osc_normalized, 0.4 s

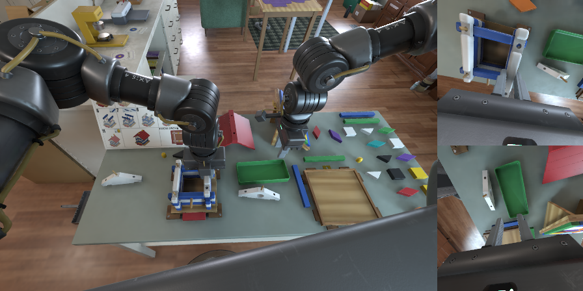R 416 -276 203, 0 0 -100, 99 -17 0, 30. L 398 -36 160, 0 0 -100, -17 -99 0, 17. Base. Head -12 54. Camera 121 -15 693, 58 -12 -81, -21 -98 0

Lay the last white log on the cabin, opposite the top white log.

[0.000, 0.000, 0.000, 0.000, 0.000, 0.000, 0.46, 0.003, 0.003, -0.125, 0.000, 0.000, -0.007, 0.84, 0.000, 0.000, 0.000, 0.000, 0.000]
